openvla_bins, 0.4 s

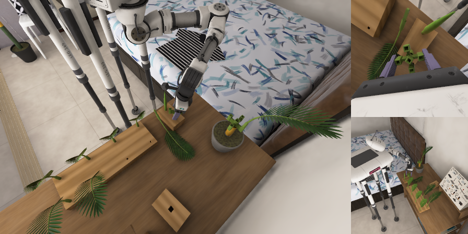R -1 -28 766, -27 50 82, 4 -85 53, 65. Base. Camera 754, 2 -52 -85

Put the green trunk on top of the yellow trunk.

133 113 101 128 125 123 128 128 128 128
